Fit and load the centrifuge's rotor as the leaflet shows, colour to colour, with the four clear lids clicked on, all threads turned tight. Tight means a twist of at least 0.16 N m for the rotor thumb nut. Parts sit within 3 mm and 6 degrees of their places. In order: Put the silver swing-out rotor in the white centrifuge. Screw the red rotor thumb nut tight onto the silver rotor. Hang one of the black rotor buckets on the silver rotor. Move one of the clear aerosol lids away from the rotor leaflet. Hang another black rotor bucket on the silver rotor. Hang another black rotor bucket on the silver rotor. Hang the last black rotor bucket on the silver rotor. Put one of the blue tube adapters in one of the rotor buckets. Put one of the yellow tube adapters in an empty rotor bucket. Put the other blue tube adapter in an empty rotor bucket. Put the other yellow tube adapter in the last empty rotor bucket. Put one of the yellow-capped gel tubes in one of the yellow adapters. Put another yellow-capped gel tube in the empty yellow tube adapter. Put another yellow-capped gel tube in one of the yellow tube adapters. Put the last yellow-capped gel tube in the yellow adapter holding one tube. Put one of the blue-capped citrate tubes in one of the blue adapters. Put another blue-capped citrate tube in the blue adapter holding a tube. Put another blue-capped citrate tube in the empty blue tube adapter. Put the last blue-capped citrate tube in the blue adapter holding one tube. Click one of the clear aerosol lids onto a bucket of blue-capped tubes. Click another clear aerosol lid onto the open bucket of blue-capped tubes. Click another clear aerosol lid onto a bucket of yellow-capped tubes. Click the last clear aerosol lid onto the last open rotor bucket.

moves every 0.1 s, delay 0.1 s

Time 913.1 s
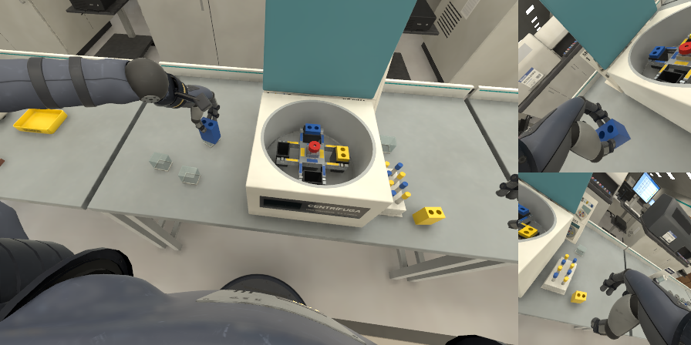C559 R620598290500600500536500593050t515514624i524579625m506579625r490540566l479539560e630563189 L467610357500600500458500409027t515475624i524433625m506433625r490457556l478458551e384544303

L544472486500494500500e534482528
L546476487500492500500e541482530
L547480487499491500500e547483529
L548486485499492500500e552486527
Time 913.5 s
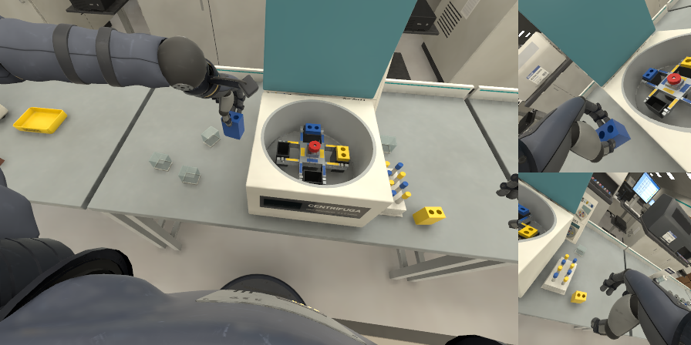C559 R620598290500600500536500593050t515514624i524579625m506579625r490540566l479539560e630563189 L486598351500600500467500406027t515475624i524433625m506433625r490457556l478458551e399537315

L549492482500493500500e555489524
L549499479500494500500e557492521
L548503477500494500500e559496517
L548506477500495500500e559501513
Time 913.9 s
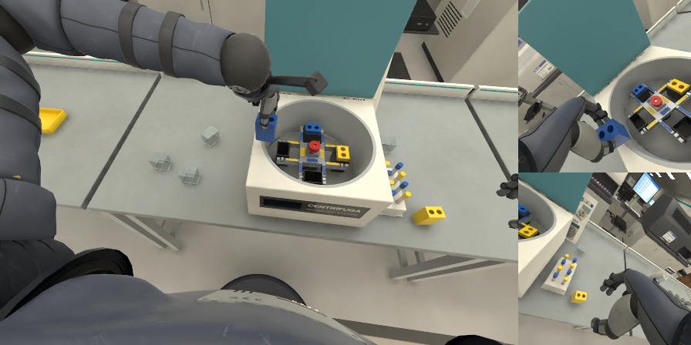C559 R620598290500600500536500593050t515514624i524579625m506579625r490540566l479539560e630563189 L508594343500600500477500403027t515475624i524433625m506433625r490457556l478458551e422531325

L547510477500496499500e558503508
L545514477500496499500e556506504
L542518478500496500500e554512501
L531526484500497500500e541517500
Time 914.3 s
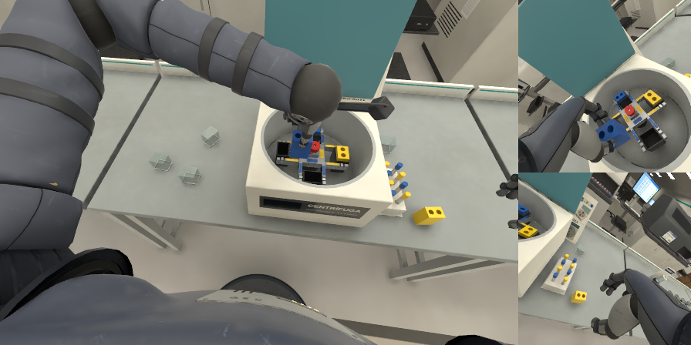C559 R620598290500600500536500593050t515514624i524579625m506579625r490540566l479539560e629563189 L528599333500600500485500401027t515475624i524433625m506433625r490457556l478458551e448532329

L518532491e528519499
L507530497e514517500
L500523499
L499513500
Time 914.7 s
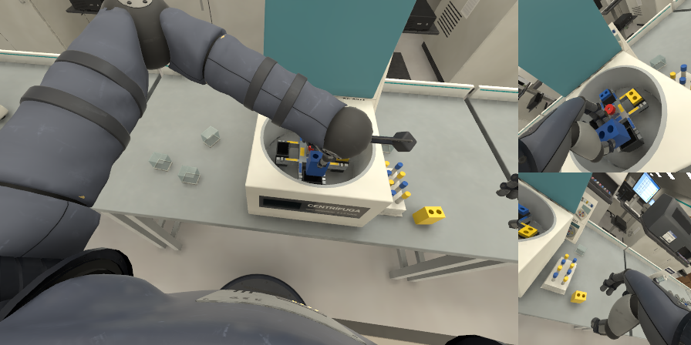C559 R620598290500600500536500593050t515514624i524579625m506579625r490540566l479539560e629563189 L538611328500600500488500401027t515475624i524433625m506433625r490457556l478458551e461540329

L499506500
L500501500
hold
hold
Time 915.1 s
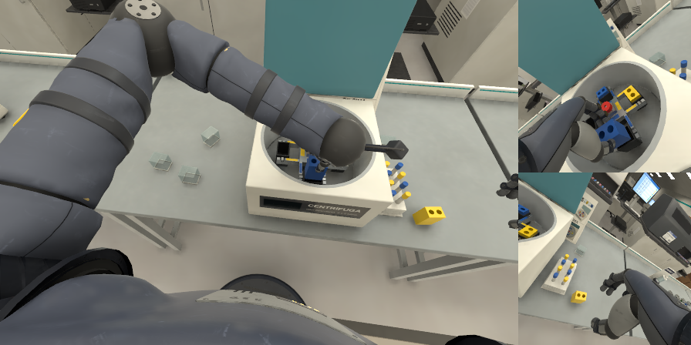C559 R620598290500600500536500593050t515514624i524579625m506579625r490540566l479539560e630563189 L538615328500600500487500401027t515475624i524433625m506433625r490457556l478458551e462542329

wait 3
L500501500500499500500
L501503501
L501504501t501475492m500512496
L501503500499500500500
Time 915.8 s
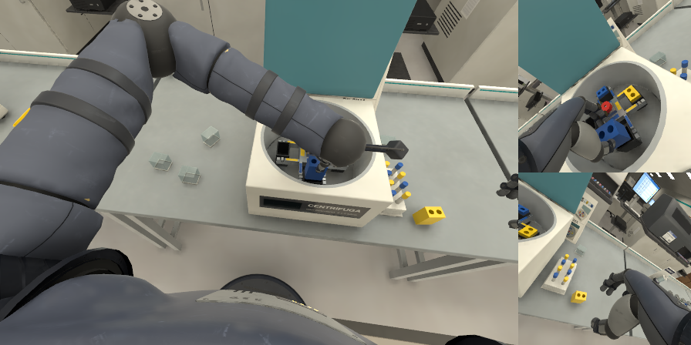C559 R620598290500600500536500593050t515514624i524579625m506579625r490540566l479539560e630563189 L538615328500600500488500401027t515475624i524433625m506433625r490457556l478458551e462543329

L501504500
L500505500
L500505500
L500505500
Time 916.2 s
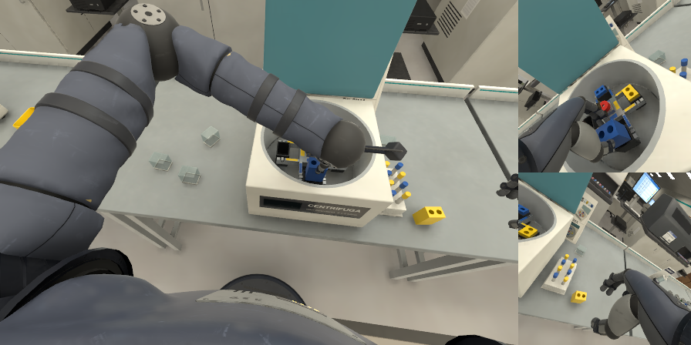C559 R620598290500600500536500593050t515514624i524579625m506579625r490540566l479539560e630563189 L538617328500600499488499401027t514475624i524433625m506432625r490457556l478458551e462544329

L500505500
L499505500
L499505500
L500505500
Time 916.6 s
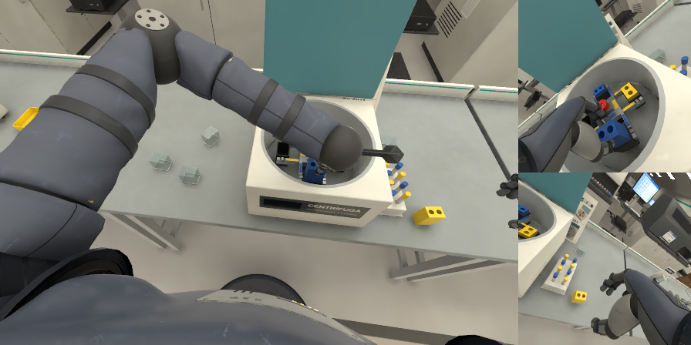C559 R620598290500600500536500593050t515514624i524579625m506579625r490540566l479539560e630563189 L538620328500600499488499401027t514475624i524433625m506432625r490457556l478458551e463546329

L500505499
L500505499
L500505500
L500505500t504475492m500513495
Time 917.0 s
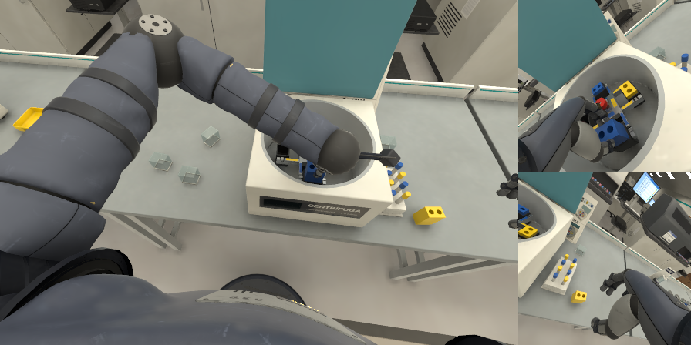C559 R620598290500600500536500593050t515514624i524579625m506579625r490540566l479539560e630563189 L538622328500600499488499401027t514475624i524433625m506432625r490457556l478458551e463547329

L500505500
L499505500
L499505500e500501500
L499505500e501500500
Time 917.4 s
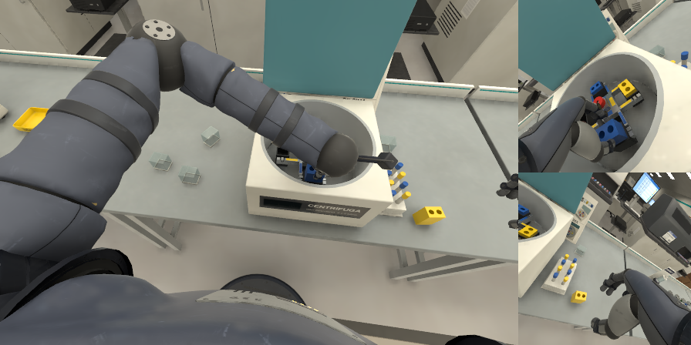C559 R620598290500600500536500593050t515514624i524579625m506579625r490540566l479539560e630563189 L538624328500600499488499401027t515475624i524433625m507433625r490457556l478458551e463549329

L500505500e501501500
L500505500
L499506500
L499505500
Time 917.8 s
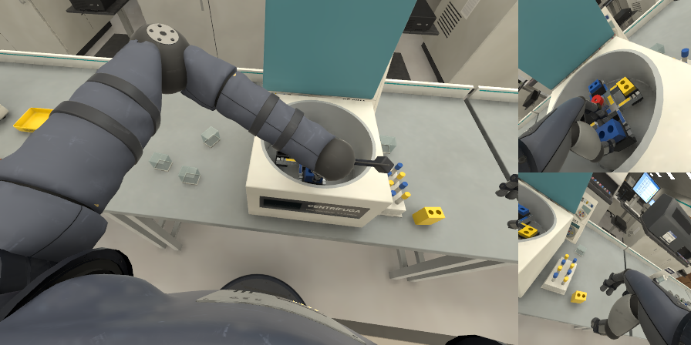C559 R620599290500600500536500593050t515514624i524579625m506579625r490540566l479539560e630563189 L538628328500600499488499401027t515475624i524433625m507433625r490457556l478458551e464550329

L500505500
L500505500
L500505500
L499505500
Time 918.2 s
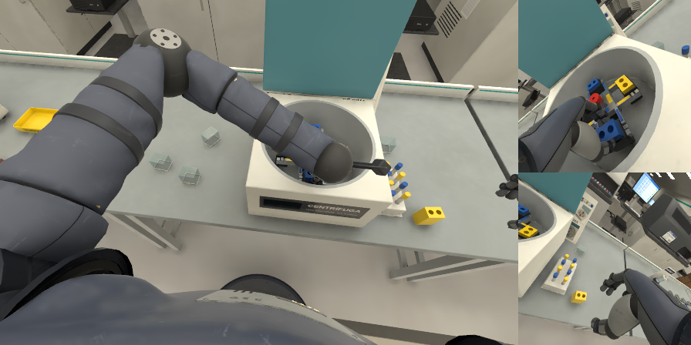C559 R620598290500600500536500593050t515514624i524579625m506579625r490540566l479539560e630563189 L538630328500600499488499401027t515475624i524433625m507433625r490457556l478458551e464552329

L499505500
L500504500
L500503499
hold
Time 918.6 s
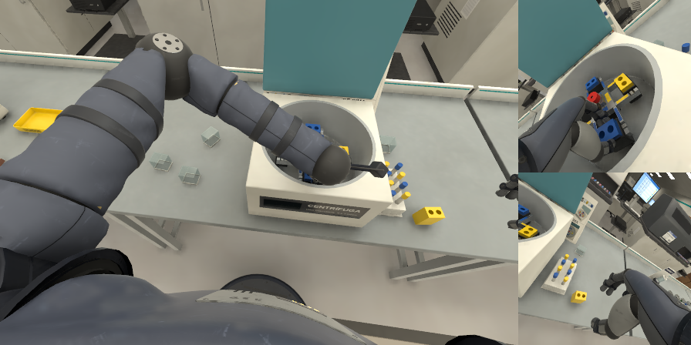C559 R620598290500600500536500593050t515514624i524579625m506579625r490540566l479539560e630563189 L538631329500600499488499401027t515475624i524433625m507433625r490457556l478458551e464553329

hold
R504504509500496500500t500499500i500501500m500501500 L499501500t501487497i499507499m499506498
R508509517500492500500 L499499500t500499500i500500501m500500501
R511518524500490500500 L500497500t500502500i500499500m500499500
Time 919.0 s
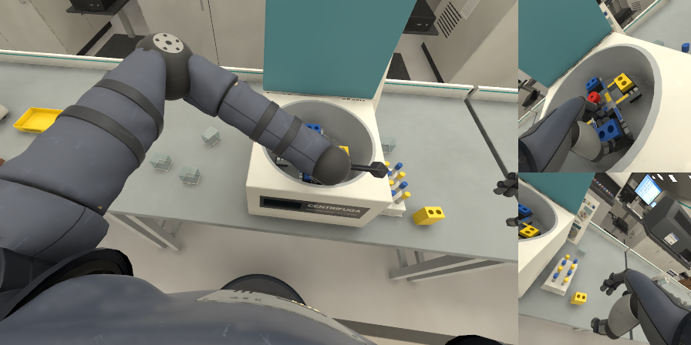C559 R622600292500600500532500595051t515514624i524580625m506580625r490540566l479539560e630562190 L538631329500600499488499401028t515475624i524432626m506432625r490457556l478458551e464553329

R511527528500489500500 L500495500t500503500i500498500m500498500
R508534526500487500500e510489522 L499487500t500503499i500497499m500497499
R506537522501485500500 L497479501t500506500i500493500m500494500r500501502l500501501e495485501
R504540516501487500500 L487472505t500504500r500503503l501503503e485478502
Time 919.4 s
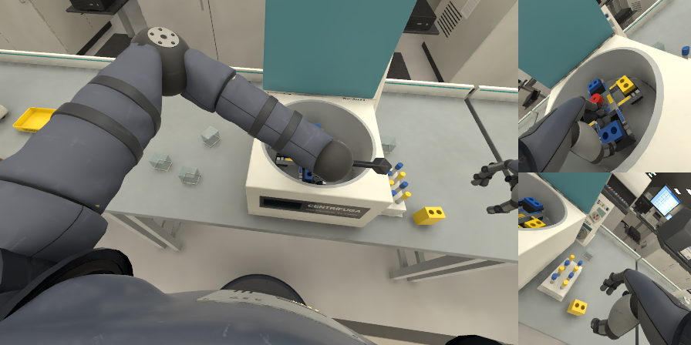C559 R626613304500600499511501599052t515513624i524580625m507580625r490540566l479539560e635556201 L537625328500600499488499401037t515480624i524428626m507428625r490458556l478459551e463549329

R502543511501490500500e507489523 L476467510i500496500m500496500r500502506l501502505
R500542506501494499500 L466466514r500501504
R499537502 L460468515r500500503l500500502
R499529500500500500500 L455472513r500500502l500500502
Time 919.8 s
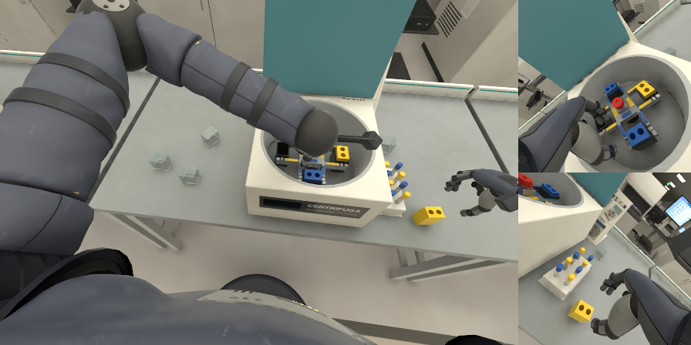C559 R626630308500600500501500600052t515513624i524580625m507580625r490540566l479539560e637553209 L526613333500600499488499401043t515482624i524424626m507424625r490460562l479461556e452541330

R500521500 L452477511r500500502e448483492
R500512499 L450482509r500500502
R500504499 L449486509r500500502l501500502
L447489508r500500502e443496480
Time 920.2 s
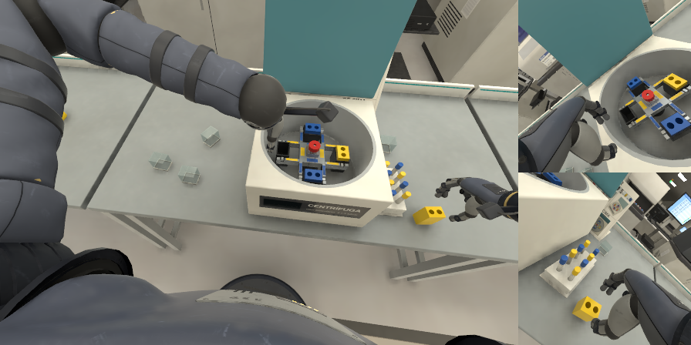C559 R626638308500600500501500600052t515513624i524580625m507580625r490540566l479539560e638552214 L505603338500600499488499401044t515483624i524424626m507424625r490460564l478461557e428533327

R500500500 L446491507e443496474
L446492506501500501500r500500501l500500501e443502470
L446493505e446507465
L446494504e447508459
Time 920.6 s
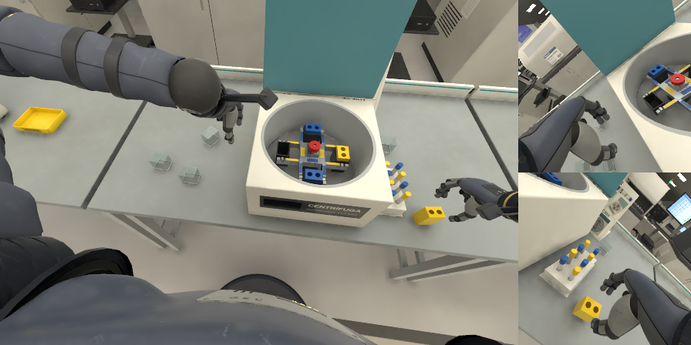C559 R627638308500600500501500600052t515513624i524580625m507580625r490540566l479539560e638552214 L482600341500600500488500401044t515483624i524424626m507424625r490460566l479461559e402533316

L446496502e449512454
L446496500500499500500e454516450
L445496499e459521446
L445497497500498500500e465524443
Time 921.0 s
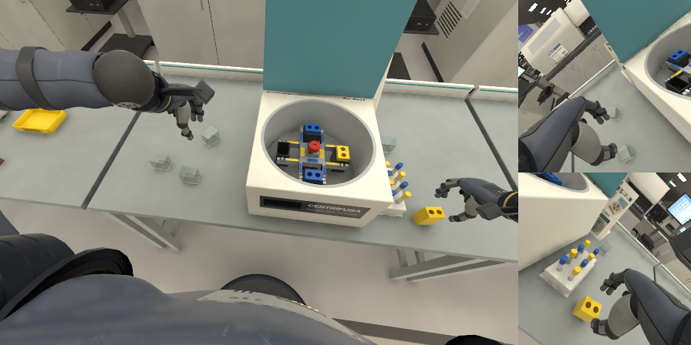C559 R627638308500600500501500600052t515513624i524580625m507580625r490540566l479539560e638552214 L458598342500600500489500401044t515483624i524424626m507424625r490460566l479461559e380538296

L446499494
L447500491500498501500
L447501489500498501500
L450501489500498500500
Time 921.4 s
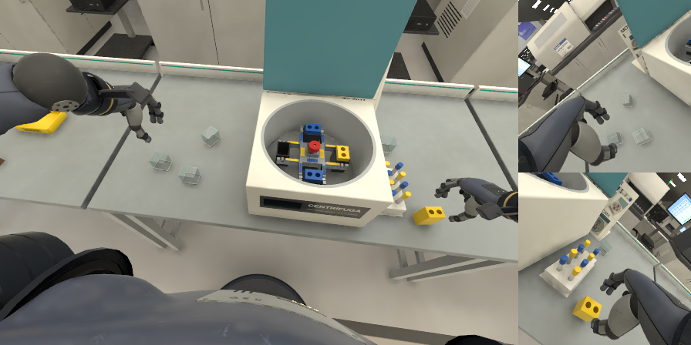C559 R627638308500600500501500600052t515513624i524580625m507580625r490540566l479539560e638552214 L434597339500600500491500400044t515483624i524424626m507424625r490460566l479461559e367550271

L456501490500498500500
L466501493e500520466
L476501495500499501500e501514477
L487501498
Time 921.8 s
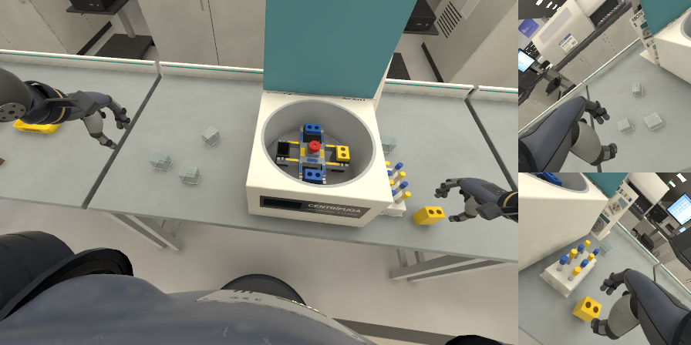C559 R627638308500600500501500600052t515513624i524580625m507580625r490540566l479539560e638552214 L417598335500600500493500400044t515483624i524424626m507424625r490460566l479461559e364561250

hold
hold
hold
R500514501500498500500
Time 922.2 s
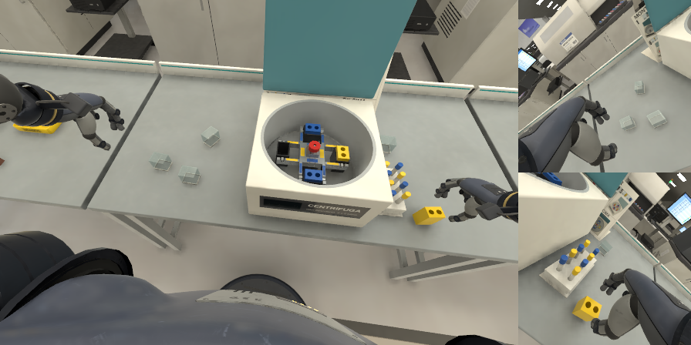C559 R627638308500600500501500600052t515513624i524580625m507580625r490540566l479539560e638552214 L415598335500600500494500400044t515483624i524424626m507424625r490460566l479461559e364562247

R500527502501497500500
R500527502e501505515 Le500500499
R500520500
R500512499
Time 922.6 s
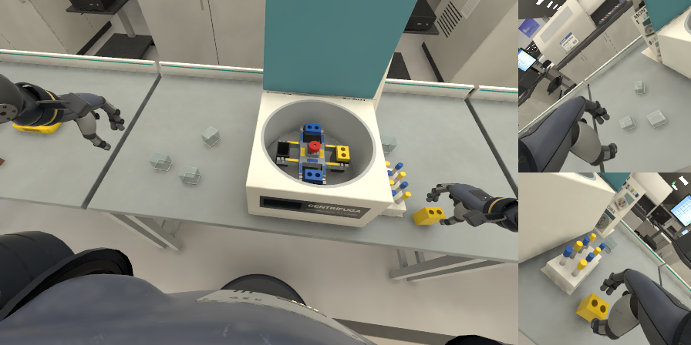C559 R627648308500600500498500600052t515513624i524580625m507580625r490540566l479539560e639553219 L415598334500600500494500400044t515483624i524424626m507424625r490460566l479461559e364562246

R500504500
hold
hold
hold
R501501500t500509500i500491500m500492500
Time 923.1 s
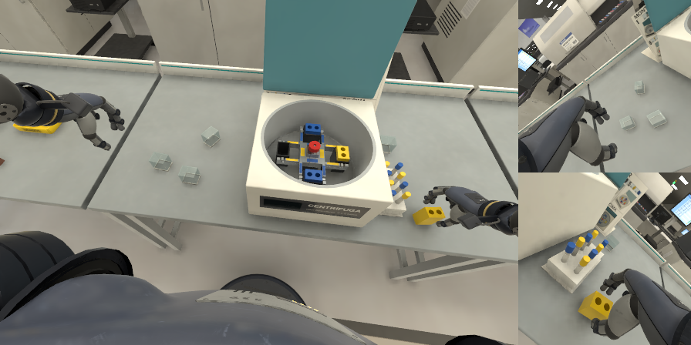C559 R627650308500600501499499600052t515513624i524580625m507580625r490540566l479539560e639554221 L415598335500600500494500400044t515483624i524424626m507424625r490460566l479461559e364562247

R501502500499501500500t500512500i500488500m500488500
Rt500512500i500488500m500488500
Rt500510500i500492500m500489500
Rt500499500i500499500m499500500
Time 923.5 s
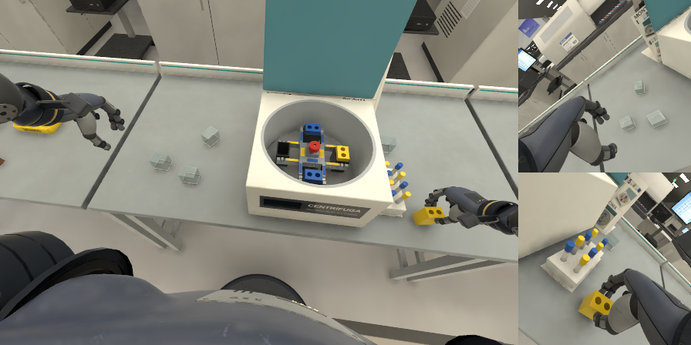C559 R627650308500600500499500600030t515524625i524569626m507569625r490540566l479539560e639554221 L415598335500600500494500400044t515483624i524424626m507424625r490460566l479461559e364562247

Rt501508498i499496499m500498499r500500499l500500499
Rt502519494i498491497m500493496r500500497l500500497
Rt503526491i498488496m500489495l501500497
Rt502524492i498488496m499489496r500500497
Rt502525492i498486496m499488496r500500497l501501497
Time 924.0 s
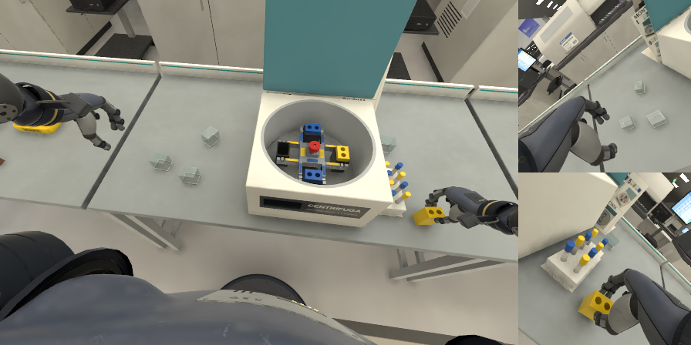C559 R627651308500600500499500600028t515525624i524568625m507568625r490540564l479539557e639554221 L415598335500600500494500400044t515483624i524424626m507424625r490460566l479461559e364562247

R500498500t502524493
R500490500r500500497l500500498
R500480500i499486496r500500497l500500498
R499469500
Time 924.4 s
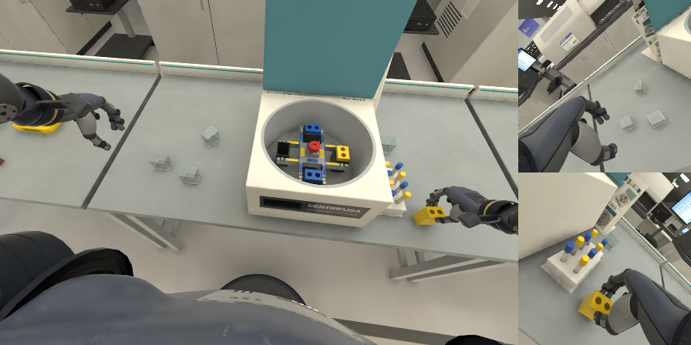C559 R627649308500600500499500600027t515525624i523568625m506567625r490540561l479540554e639554220 L415598334500600500494500400044t515483624i524424626m507424625r490460566l479461559e364562247

R497460500500499500500
R492454502500496500500t502525492r500501498l500501498
R485451505500492500500
R477453508500488500500
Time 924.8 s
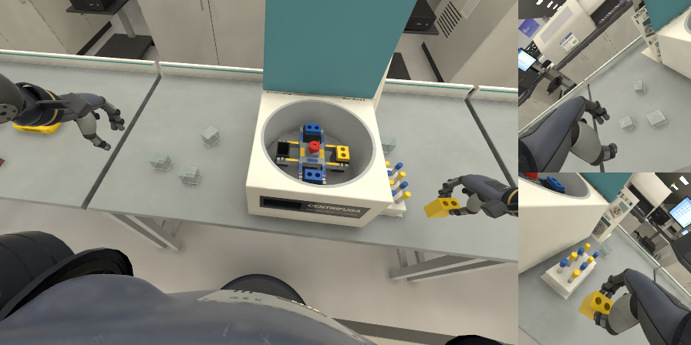C559 R625632309500600500497500600027t515525624i524567625m506567625r490540558l479540552e638552212 L415598335500600500494500400044t515483624i524424626m507424625r490460566l479461559e364562247

R470457510499485500500r499501499l500501499
R465460512499483500500
R463463513500482501500
R461466514500481501500r500502499
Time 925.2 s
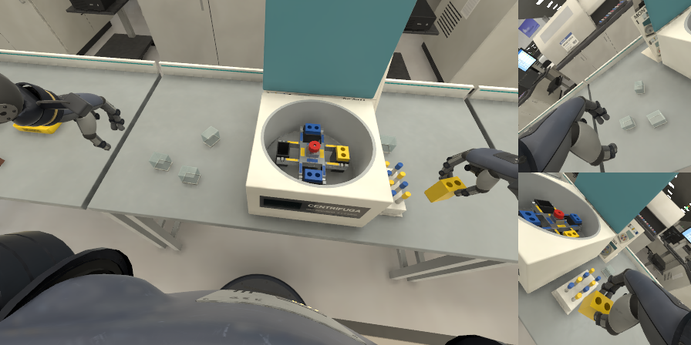C559 R613613313501600500476501597027t515525624i524567625m506567625r490541556l478541551e638551214 L415598335500600500494500400044t515483624i524424626m507424625r490460566l479461559e364562247

R459469516500481500500
R456473517500482500500
R454476518500482501500
R453481520500483501500e496486542
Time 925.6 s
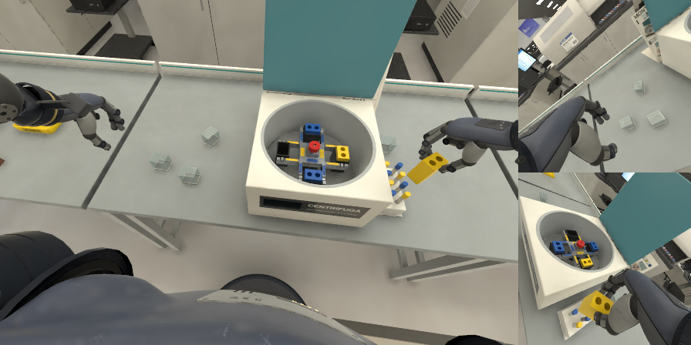C559 R595599319501600500449500586027t515525624i524567625m506567625r490543556l478541551e639548226 L415598335500600500494500400044t515483624i524424626m507424625r490460566l479461559e364562247

R452486521500484500500e492485547
R452490521500484500500e488488549
R451495522500485500500e485491549
R451498522500485501500e482494548
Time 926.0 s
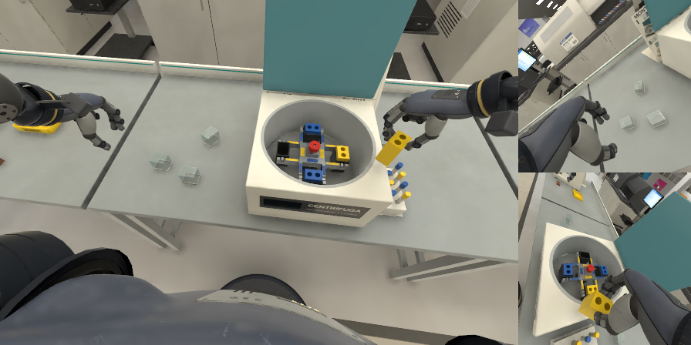C559 R574593328501600499429501570027t515525624i524567625m506567625r490543556l478541551e635542247 L415598335500600500494500400044t515483624i524424626m507424625r490460566l479461559e364562247

R450500522500485501500e478495548
R451504522501484500500
R451508522501484500500
R452511521500483501500
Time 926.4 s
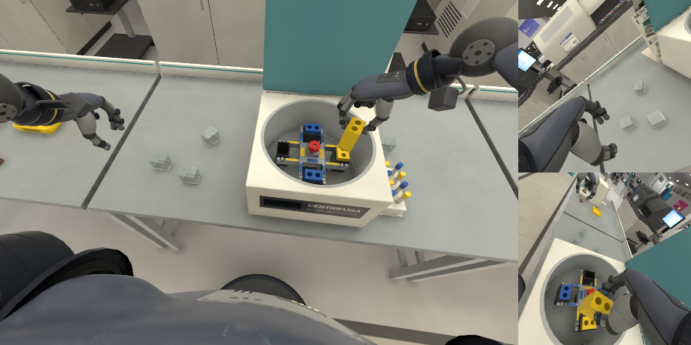C559 R552593338501600500414501552027t515525624i524567625m506567625r490543556l478541551e626540268 L415598335500600500494500400044t515483624i524424626m507424625r490460566l479461559e364562247

R453514521500483500500e464512543
R453518521501483500500e461511539
R455521519501483501500
R463525515500486500500
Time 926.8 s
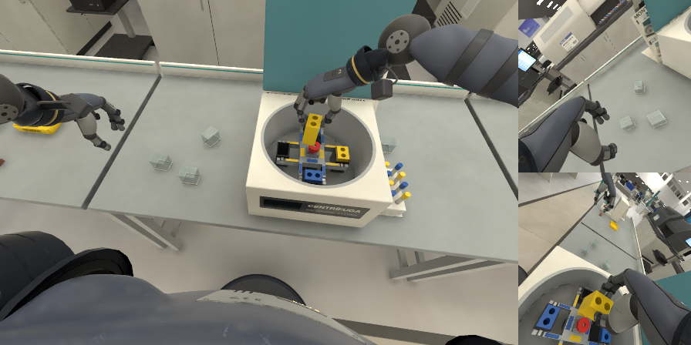C559 R531599348501600500404501528027t515525624i524567625m506567625r490543556l478541551e610544288 L415598335500600500494500400044t515483624i524424626m507424625r490460566l479461559e364562247

R473528511500490500500
R487528506501495500500
R498522502
R501513499
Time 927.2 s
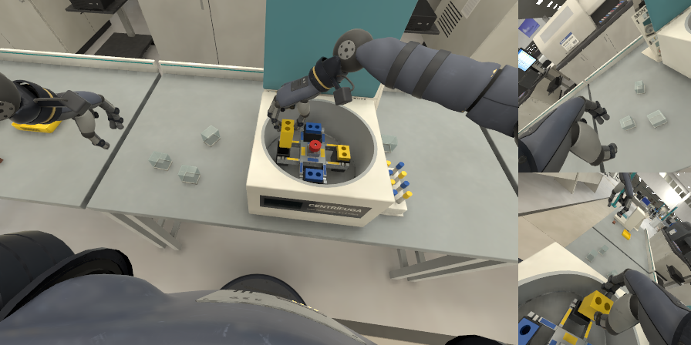C559 R519610353501600499401501512027t515525624i524567625m506568625r490543556l478541551e597553296 L415597334500600500494500400044t515483624i524424626m507424625r490460566l479461559e365562247

R501506499
hold
hold
hold
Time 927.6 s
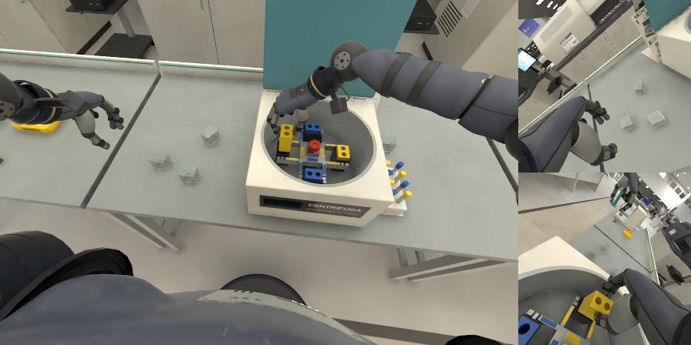C559 R519614353501600500401501512027t515525624i524567625m506568625r490543556l478541551e597555297 L415597335500600500494500400044t515483624i524424626m507424625r490460566l479461559e364562247

hold
hold
R500501500e499498500
R500502500e499499500 Le500497499
R499503501500500501500e499502500
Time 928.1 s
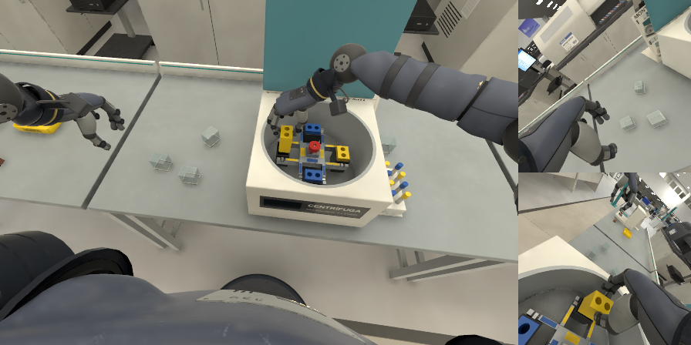C559 R519616353501600500401501512027t515525624i524567625m506568625r490543556l478541551e597557296 L415598335500600500494500400044t515483624i524424626m507424625r490460566l479461559e364563247

R500504501e500502500
R500503501
R500505500
R500504500
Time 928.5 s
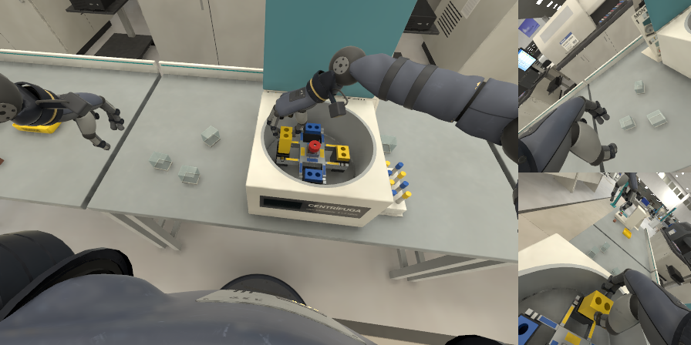C559 R519617353500600500401500512027t515525624i524567625m506568625r490543556l478541551e597556297 L415598334500600500494500400044t515483624i524424626m507424625r490460566l479461559e365562247

R500505499
R500505499
R500506500
R500506500
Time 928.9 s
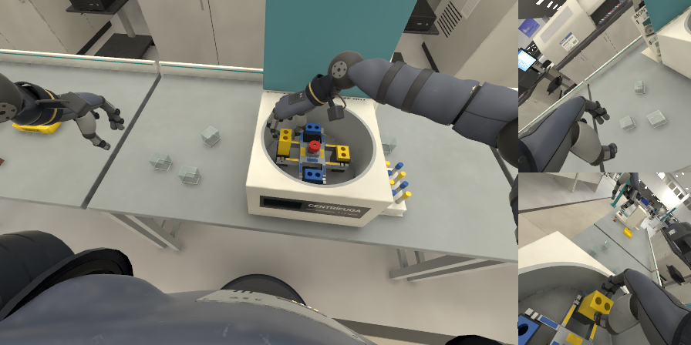C559 R519619353500600500401500512027t515525624i524567625m506567625r490543556l478541551e597557297 L415598335500600500494500400044t515483624i524424626m507424625r490460566l479461559e365562247

R500505500
R500505500
R500505500
R500505499
